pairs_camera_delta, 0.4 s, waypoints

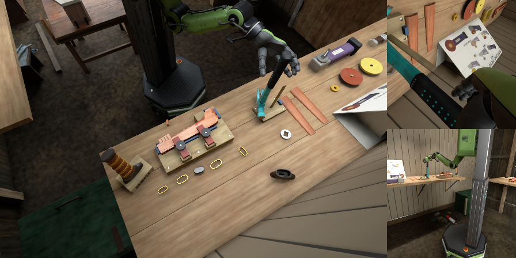R 275 -183 683, 18 96 -20, 92 -10 37, 96, tips 15 -12 123, 21 104 125, 4 106 125, -12 107 121. Base. Camera 1623, -1 -43 -90

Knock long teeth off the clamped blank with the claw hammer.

position x=+5 y=+32 z=-10 rotation rx=+0.2 ry=+1.0 rz=+1.9 thumb thumb_x=-1 thumb_y=+0 thumb_z=+0 index index_x=+0 index_y=+2 index_z=-1 middle middle_x=+0 middle_y=+0 middle_z=+0 ring ring_x=+0 ring_y=+0 ring_z=+0 | base forward=+0 left=+0 turn_left=+0.0
